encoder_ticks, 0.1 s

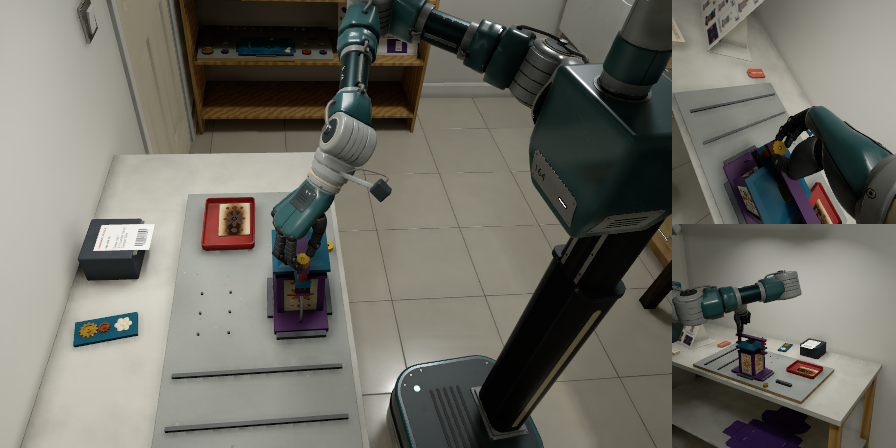R joints 101 41 -113 117 57 -50 62, 511 -26 235, -2 1 -100, 88 48 -1, 18, tips 15 30 124, 24 64 125, 6 61 124, -10 43 56, -22 42 51. Torso joints 784. Base. Camera 609 552 916, -18 -68 -71, -98 20 6
3199,2517,763,3381,2700,1483,2758,18,15,30,124,24,64,125,6,61,124,-10,43,56,-22,42,51,784,0,0,2048

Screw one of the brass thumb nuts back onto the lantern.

3165,2442,802,3396,2624,1235,3114,3,19,45,119,23,56,123,5,54,122,-11,43,55,-21,41,51,786,0,0,2048
